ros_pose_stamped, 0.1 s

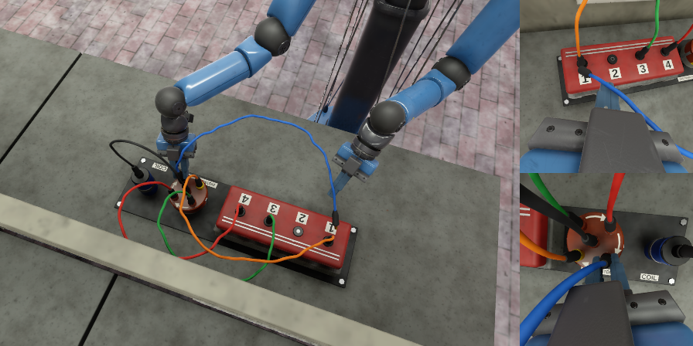R 617 -484 140, 42 10 -90, 26 -97 1, 17. L 573 -66 217, 62 -24 -75, -36 -93 0, 0. Base. Camera 929 -177 1007, -40 -10 -91, -30 95 3
right_pose: {position: {x: 0.6168, y: -0.4836, z: 0.1399}, orientation: {x: -0.967, y: -0.126, z: -0.218, w: 0.025}}
right_gripper: {position: 0.0168}
left_pose: {position: {x: 0.5727, y: -0.0658, z: 0.2172}, orientation: {x: 0.919, y: -0.173, z: 0.348, w: 0.067}}
left_gripper: {position: 0.0000}
base: {forward: 0.0000, left: 0.0000, turn_left: 0.000}

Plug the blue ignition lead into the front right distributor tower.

right_pose: {position: {x: 0.6137, y: -0.4842, z: 0.1188}, orientation: {x: -0.971, y: -0.126, z: -0.199, w: 0.027}}
right_gripper: {position: 0.0001}
left_pose: {position: {x: 0.5737, y: -0.0667, z: 0.2164}, orientation: {x: 0.920, y: -0.172, z: 0.347, w: 0.066}}
base: {forward: -0.0001, left: -0.0002, turn_left: 0.000}
